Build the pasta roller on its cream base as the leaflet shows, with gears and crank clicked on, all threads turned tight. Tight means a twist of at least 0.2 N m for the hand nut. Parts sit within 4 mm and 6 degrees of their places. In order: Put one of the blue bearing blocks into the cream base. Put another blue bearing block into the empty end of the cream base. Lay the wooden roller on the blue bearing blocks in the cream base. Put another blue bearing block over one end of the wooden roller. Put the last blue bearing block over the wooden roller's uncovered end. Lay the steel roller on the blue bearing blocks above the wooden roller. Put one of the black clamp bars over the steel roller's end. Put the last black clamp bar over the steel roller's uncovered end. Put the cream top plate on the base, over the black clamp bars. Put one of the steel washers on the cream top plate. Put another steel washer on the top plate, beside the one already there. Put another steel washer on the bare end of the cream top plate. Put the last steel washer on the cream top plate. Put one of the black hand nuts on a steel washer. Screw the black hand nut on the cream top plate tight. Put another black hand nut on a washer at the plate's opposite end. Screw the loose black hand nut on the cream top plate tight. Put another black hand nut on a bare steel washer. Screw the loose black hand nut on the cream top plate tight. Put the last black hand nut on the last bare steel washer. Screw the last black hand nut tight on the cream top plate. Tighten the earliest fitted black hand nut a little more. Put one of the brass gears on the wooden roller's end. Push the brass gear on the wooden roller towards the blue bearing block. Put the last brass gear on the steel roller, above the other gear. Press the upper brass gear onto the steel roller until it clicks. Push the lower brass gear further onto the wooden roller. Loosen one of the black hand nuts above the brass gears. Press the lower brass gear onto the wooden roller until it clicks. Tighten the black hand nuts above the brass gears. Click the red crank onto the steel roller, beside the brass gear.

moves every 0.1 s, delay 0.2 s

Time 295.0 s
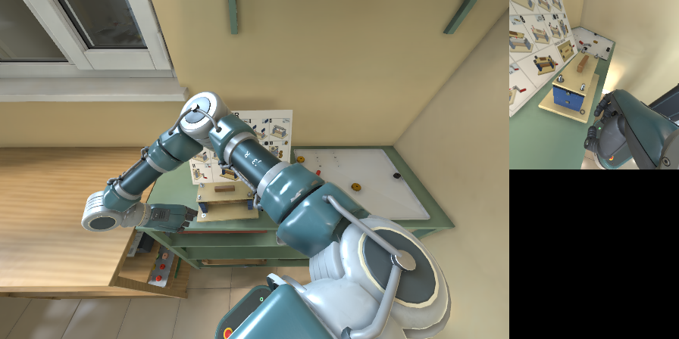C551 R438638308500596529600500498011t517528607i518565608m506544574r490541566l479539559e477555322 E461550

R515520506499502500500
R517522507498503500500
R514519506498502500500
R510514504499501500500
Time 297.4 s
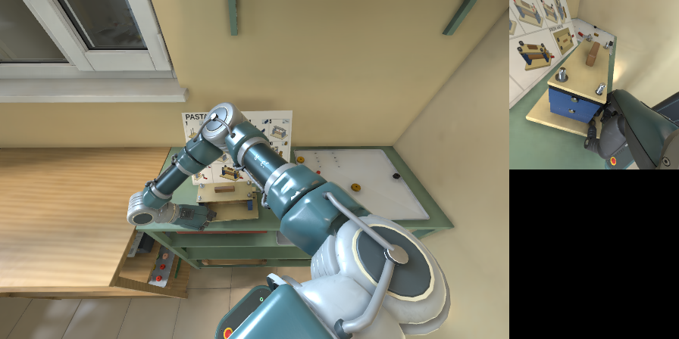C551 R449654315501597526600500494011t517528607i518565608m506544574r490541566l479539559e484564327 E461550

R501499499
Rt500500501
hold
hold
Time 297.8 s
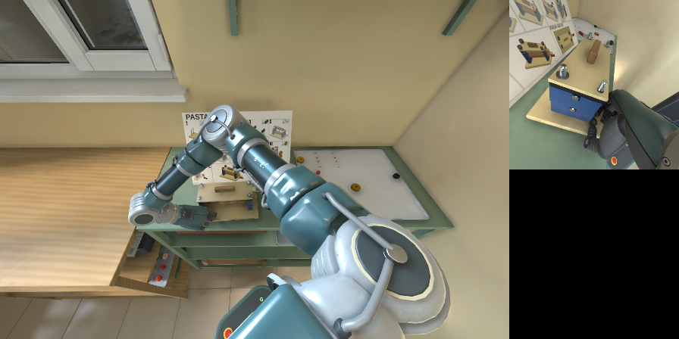C551 R449655315501597526600500494010t517529606i518565608m506544574r490541566l479539559e484564327 E461550

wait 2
Rt500505500i500494500
hold
Ri501494500
Rt500502500i501494500
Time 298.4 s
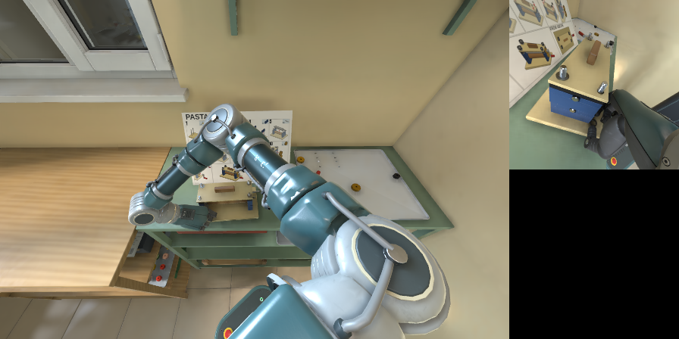C551 R449655315501597526600500494009t517530607i518564608m506544574r490541566l479539559e485564327 E461550

Ri501494500
Rt500499499i500497498
Rt501502497i501497496m500500497r500500497l500500498
R500501499
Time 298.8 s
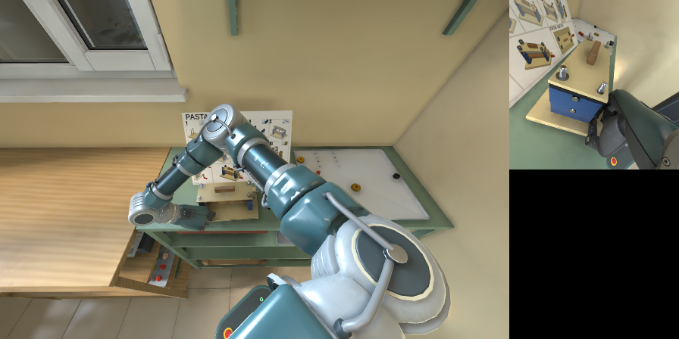C551 R449655315501597526600500494003t517533607i518558610m506544574r490541566l479539559e484564327 E461550

Rt500505498i501495498m500500497r500500497l501500497
Rm500500497r500500497
R500500499m500500497l501501498
Rm500500497r500500497l500500498
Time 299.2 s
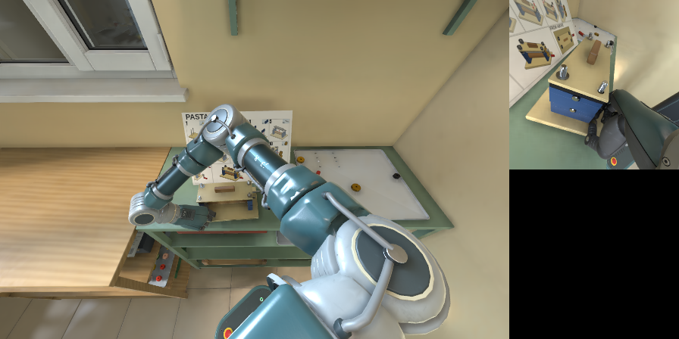C551 R449655315501597526600500494003t518533606i519558608m506544571r490541563l479539557e485564327 E461550

hold
Rm500500497r500501498l500500498
hold
hold
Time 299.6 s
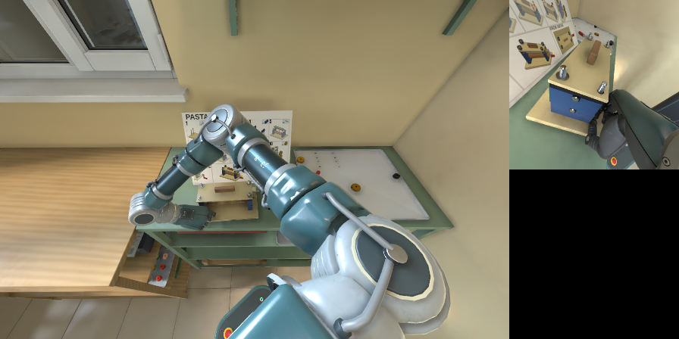C551 R449655315501597526600500494003t518533607i519558609m506544567r490540559l479539554e484564327 E461550

R500490497m500501499r499501499l500501499
R500478495
R500464494500501500500
R499455494500503500500
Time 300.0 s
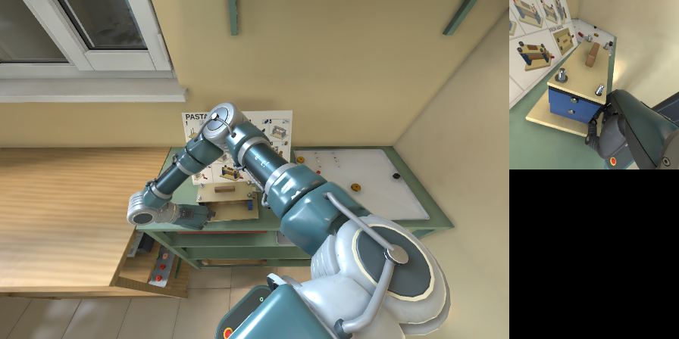C551 R450652314501597526600500494003t518533607i519558609m506544565r490542558l479540553e485564327 E461550

R498449497501510500500e508470504
R497450501501518500500e507474503
R494461505500522500500e508483503
R493476509500520500500
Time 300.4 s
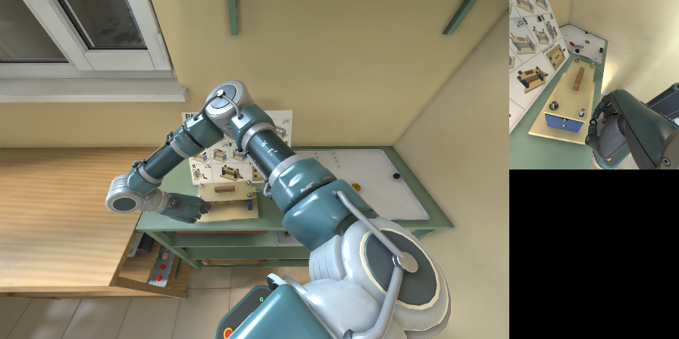C551 R449632313503597526599501484003t518533607i519558609m506545565r490542558l478541552e488553330 E461550

R494496508500513499500
R497510504500506499500
R499511500
hold
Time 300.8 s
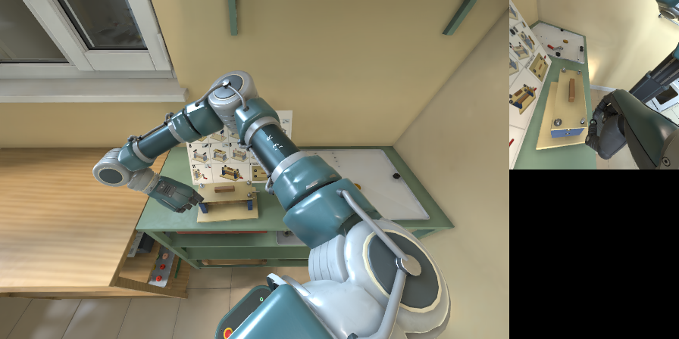C551 R447625317510597523592500460003t518533607i519558609m506545565r490542558l478541552e490549330 E461550

hold
hold
hold
hold
hold
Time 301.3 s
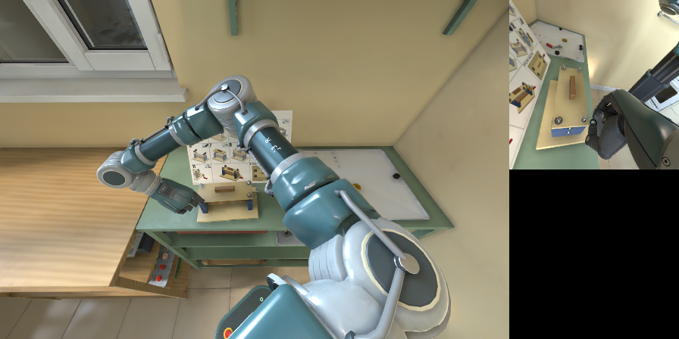C551 R447627317511597524592500460003t518533607i519558609m506545565r490542558l478541552e489551330 E461550

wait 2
R503499503
R505498507
R506498509
R506498507
R504500503
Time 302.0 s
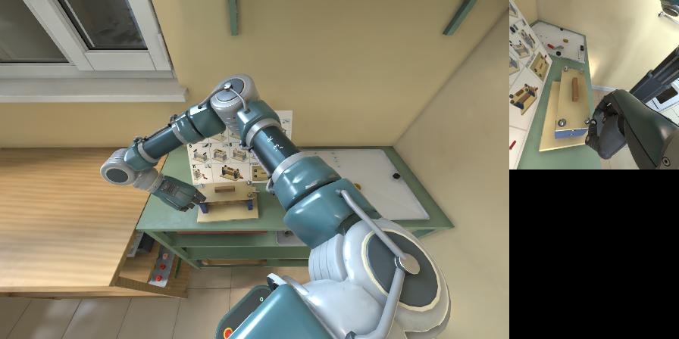C551 R448627319510597524592500460003t518533607i519558609m506545565r490542558l478541552e491551331 E461550

hold
R500501498
hold
hold
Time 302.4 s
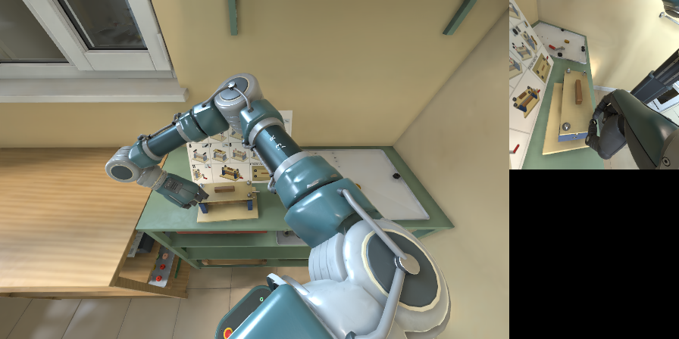C551 R450627321510597524592500460003t518533607i519558609m506545565r490542558l478541552e493551332 E461550

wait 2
R501501499
R502502499
R502502498
R501502498
hold
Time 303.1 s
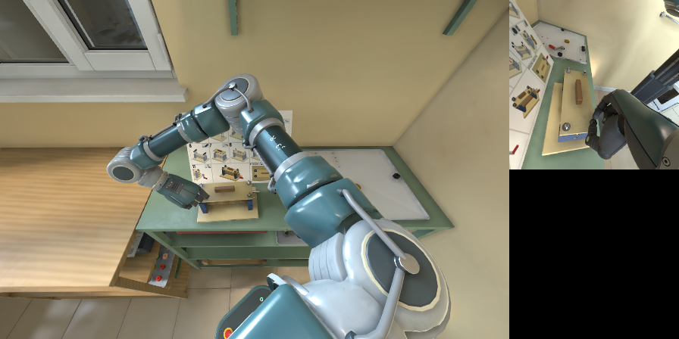C551 R450628321511597524592500460003t518533607i519558609m506545565r490542558l478541552e493551332 E461550

R501501498
hold
hold
hold
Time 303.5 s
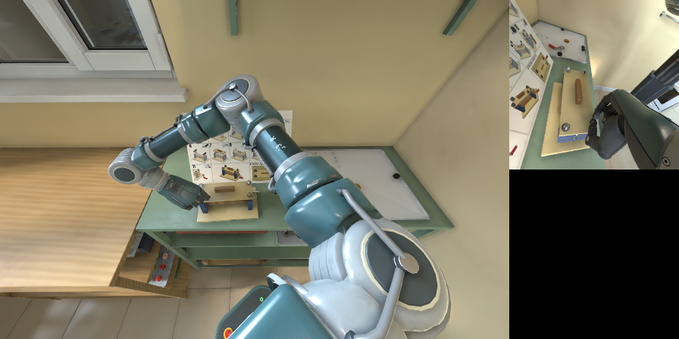C551 R451628321511597524592500460003t518533607i519558609m506545565r490542558l478541552e493551332 E461550

hold
hold
R500500499
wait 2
Rt500503499i500495498
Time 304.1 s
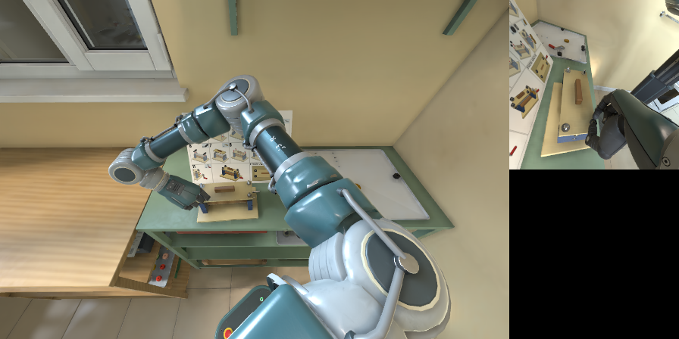C551 R451628321511597524592500460003t518533607i519558609m506545565r490542558l478541552e493551332 E461550

Rt500501499i500498499
R500500498t500499500i500501500
Rt500498500i500502500
Rt500497500i500503500
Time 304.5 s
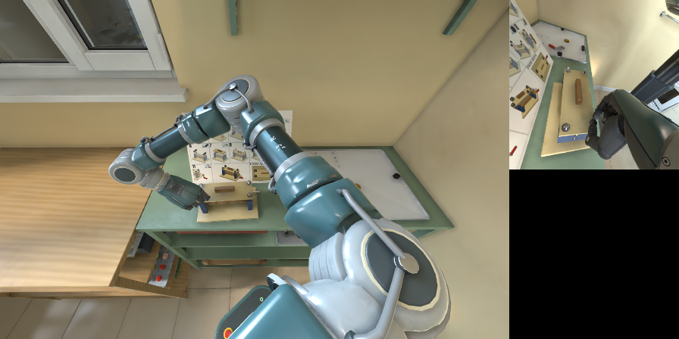C551 R451629321511597524592500460003t518533607i518558609m506545565r490542558l478541552e493552332 E461550

Rt500496500i500506500m500499503r500500502l500500502
Rt500498500i499505499m500499505l500499504
Rm500500506r501497504l500499503
Rt500501500m500500506r500498504
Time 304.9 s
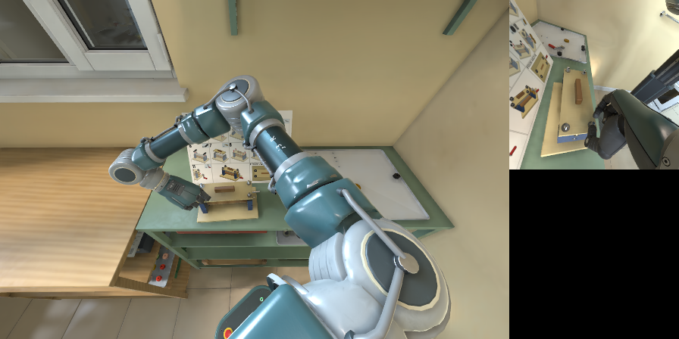C551 R451629321511597524592500460008t518530607i518561609m506545565r490542558l478541553e493552332 E461550

Rl500500502
Ri500499500r500500502
Rm500500501r500500502
Rm500500501r500500502l501500502
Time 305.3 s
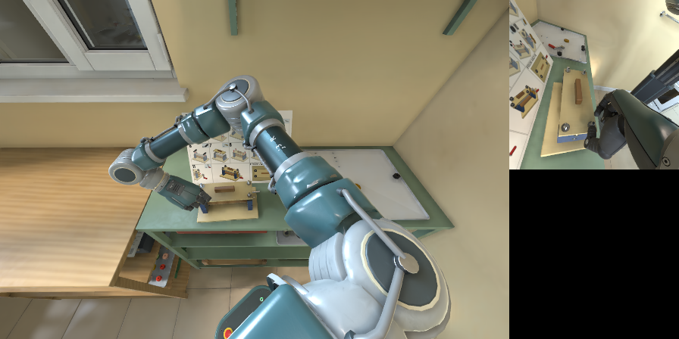C551 R451629321511597524592500460010t518529607i517565608m506544573r490540563l478540557e493552332 E461550

hold
Rr500500501
R500498499l500499501
R500491498e499492499
R499482496
R498475486e500484498
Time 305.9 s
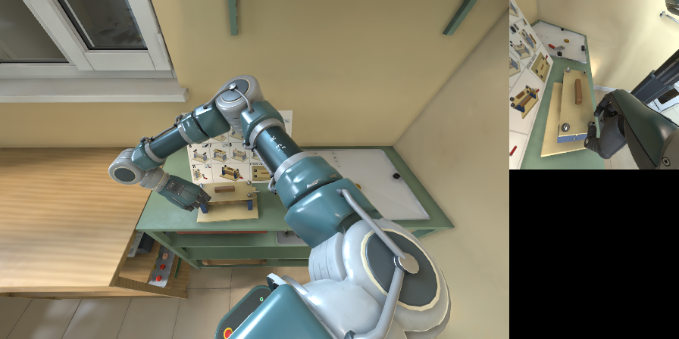C551 R451628321511597524592500460009t518530607i518564608m506544574r490540566l478539559e493551332 E461550

R498473477e495475494
R498474472e492475492
R497478472e493483493
R497484477
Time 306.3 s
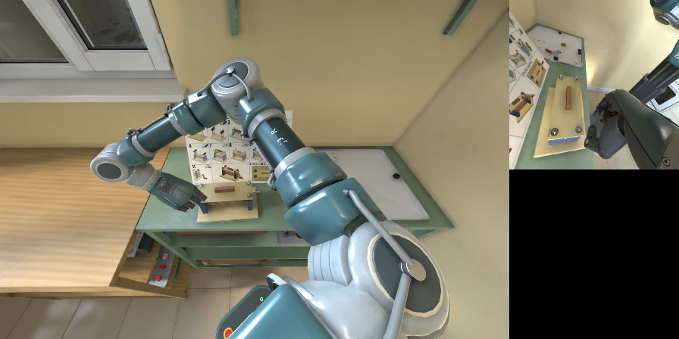C551 R450618314510597524592500460009t518530607i518564608m506544574r490540566l478539560e492544331 E461550

R498489484
R499494492
hold
hold
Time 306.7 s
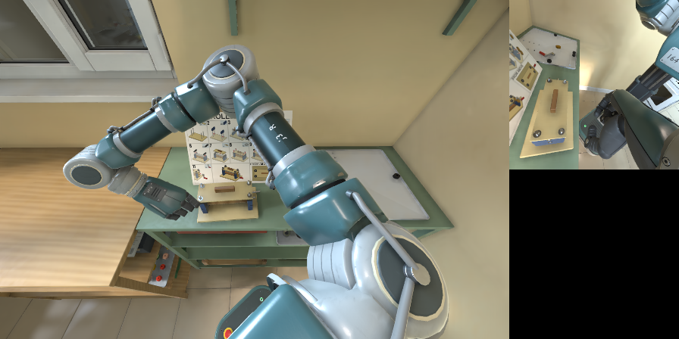C551 R449611306510597524592500460009t518530607i518564608m506544574r490540566l478539560e490538329 E461550

B499499500
R500500498 B494494500
B485484500
B475473500
B466464500
